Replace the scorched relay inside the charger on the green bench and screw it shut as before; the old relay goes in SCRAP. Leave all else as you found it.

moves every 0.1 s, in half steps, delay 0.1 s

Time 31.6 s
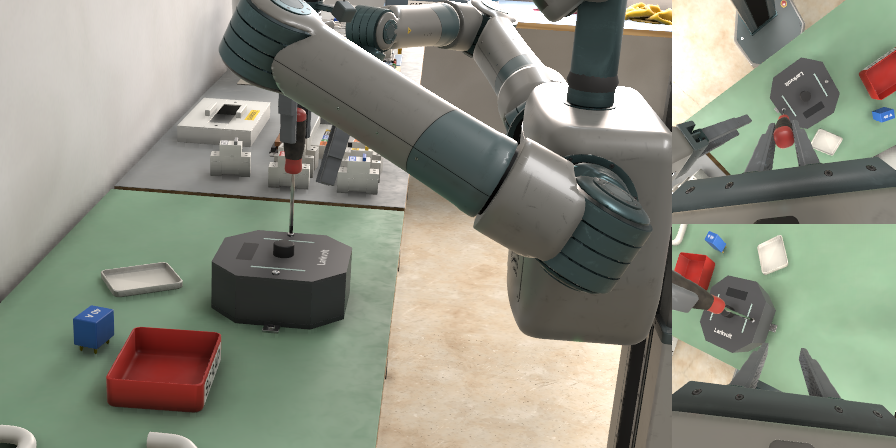C520 R499639671475591468489531595058e572585755 L487612643500600500477500403028e484556559

L500504500500346500500
L500504500500346500500e528454499
L498504498500344500500
L498504498500344500500
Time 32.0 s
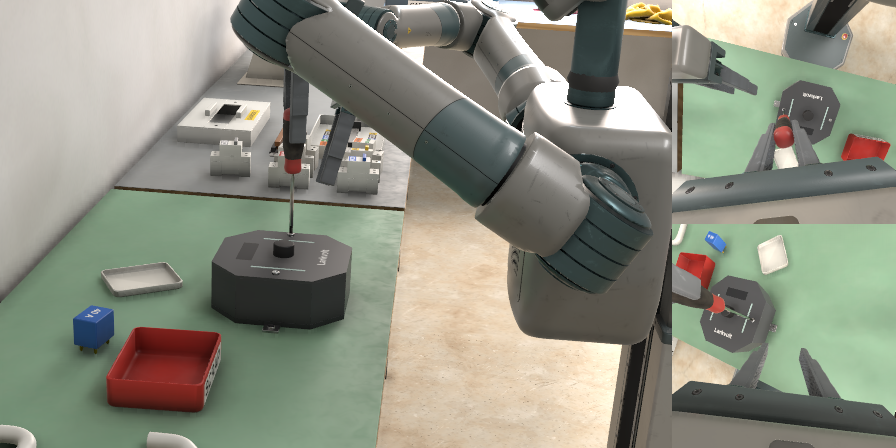C520 R499639671475591468489531595058e572585755 L487612643501600500547499412028e489548558

L500504498500344502500e536450502
L500504498500344502500
L500504498500344502500e545446510
L498504496500344502500
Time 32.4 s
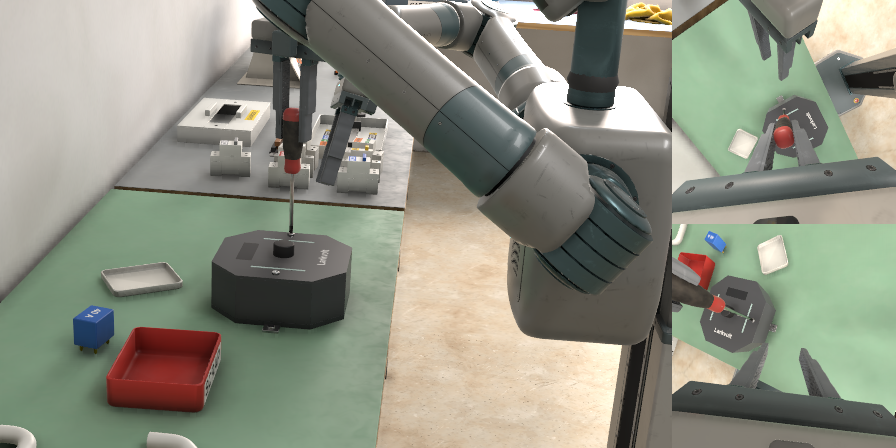C520 R499639671475591468489531595058e572585755 L487612643501600500599499486028e495540558

L498504496500344502500
L500504496498346502500e554448519
L500504496498346502500
L502504496498346502500e565448528
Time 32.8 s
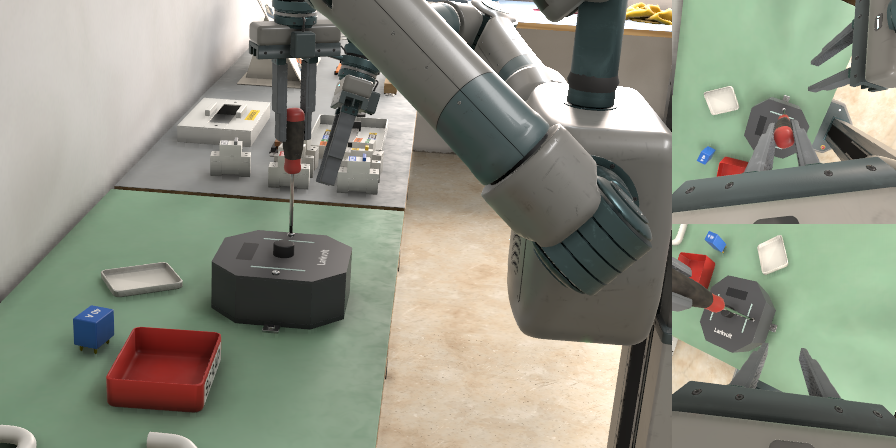C520 R499639671475591468490531595058e572585755 L487612643501600501583499556028e503532560

L501504494498344502500
L501504494498344500500
L501502494498344500500e574456541
L501502494498344500500
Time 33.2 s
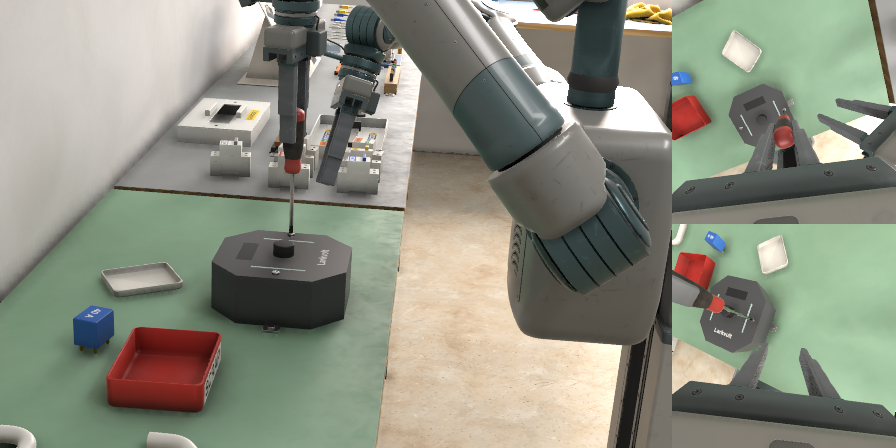C520 R499639671475591468490531595058e572585755 L487612642501600501504499600028e513524563

L504498496498352500500
L504490496496390502500
L504480498496444502500e517494514
L502478498498520500500e454524478
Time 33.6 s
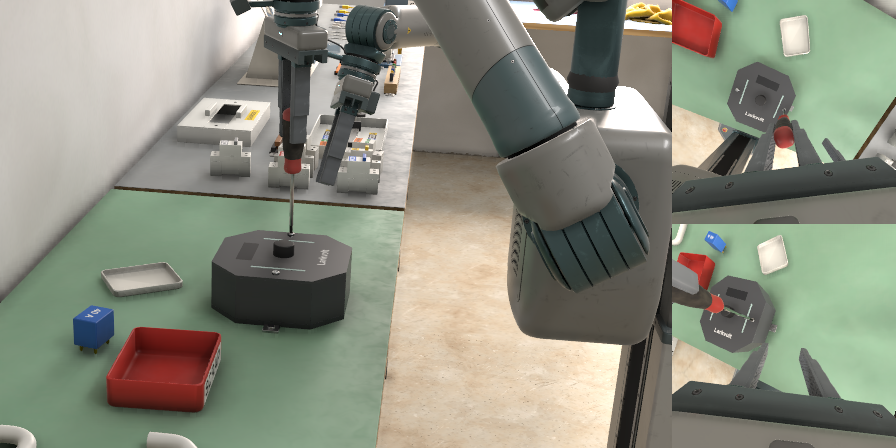C520 R499639671476591468490531595058e572585755 L487612642500600501444499583028e523519568

L500482498500584500500e418542460
L498492496500626500500
L498496498502644500500
L500496500500650500500
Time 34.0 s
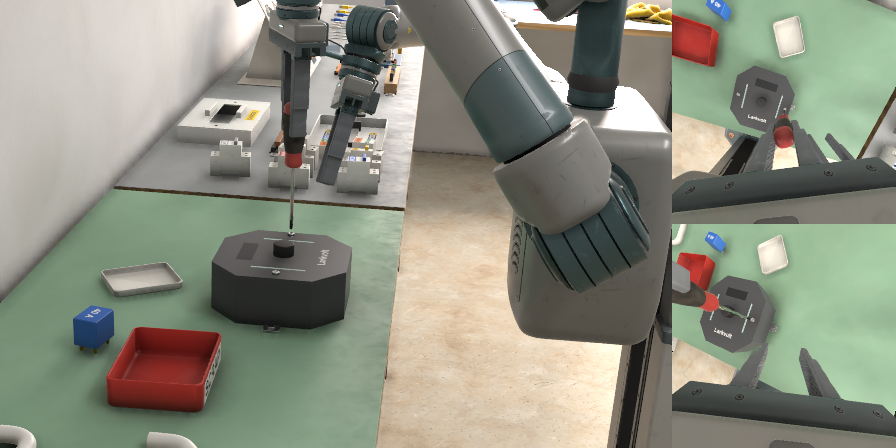C520 R499639671476591468490531595058e572585755 L486609642500600500482500598028e510526562

L502498502500650500500
L502498502500652500500
L502500500502652500500e443556490
L502500500502652498500
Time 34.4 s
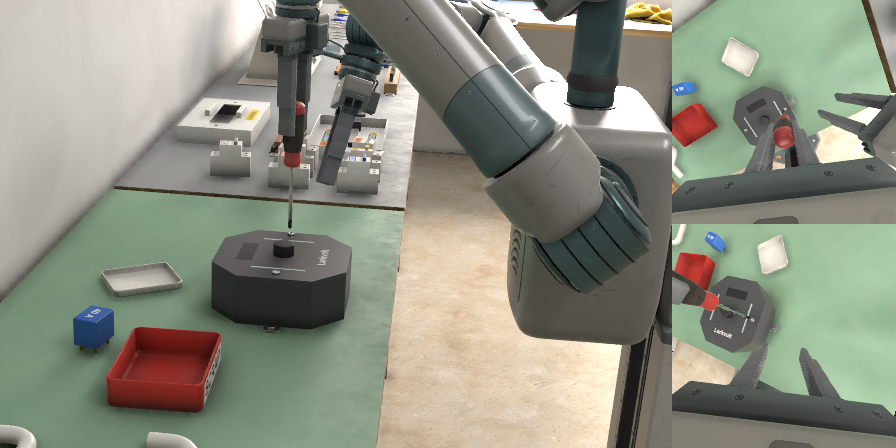C520 R499639671475591468490531595058e572585755 L486609643500600500569501573028e500534559

L504500500500652500500
L504500500500652500500
L504500500500652500500e458554502
L504500498500648500500e468544501
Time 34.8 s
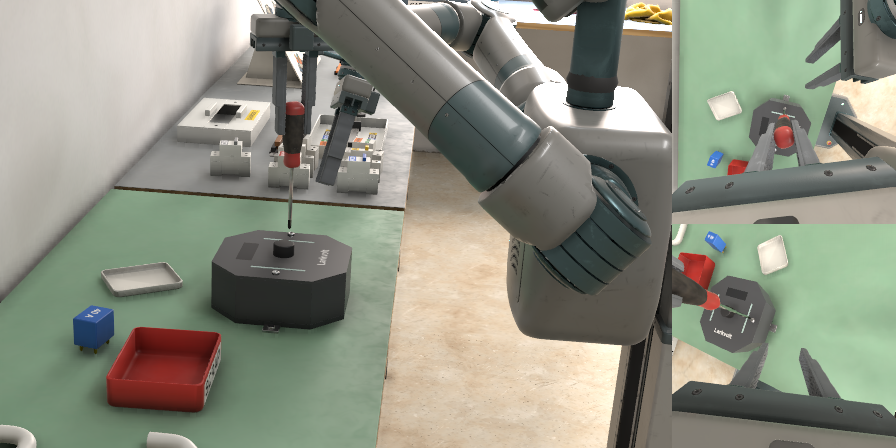C520 R499639671475591468490531595058e572585755 L487610643500600500600500508028e493543558

L504498498500644500500
L504498498500644500500e474540505
L506500497500646500500
L504500498500650500500
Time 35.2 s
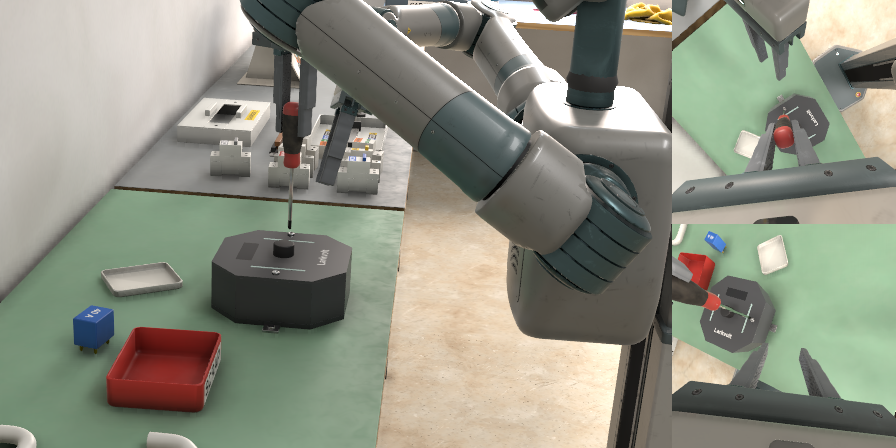C520 R499639671475591468489531595058e572585755 L487610643500600500568500427028e488549558

L506500495500652500500
L504500496500652500500e477548510
L504500496500652500500
L504500496500652500500
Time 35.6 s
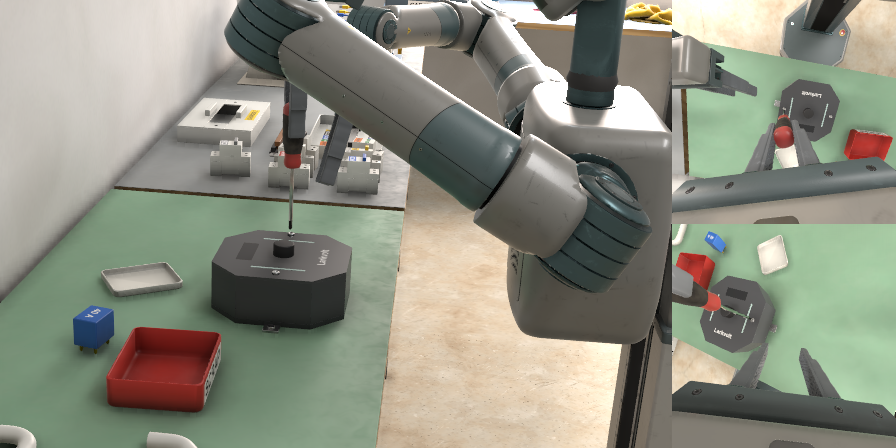C520 R499639671476591468490531595058e572585755 L487610643500600500502500400028e484557559

L504500496500650500500
L504506496500628500500e490524505
L504514496500598500500e498506500
L502514496500560502500e502496498
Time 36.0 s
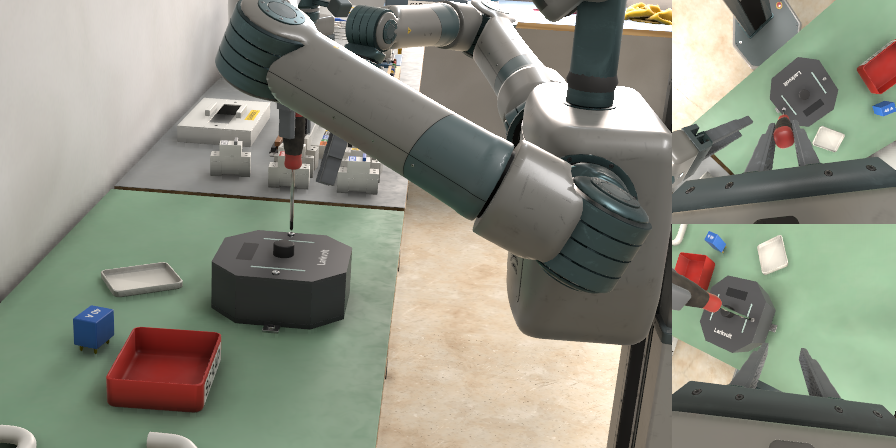C520 R499639671476591468490531595058e572585755 L487611643501600500427500432028e482562559

hold
hold
L502504498
hold
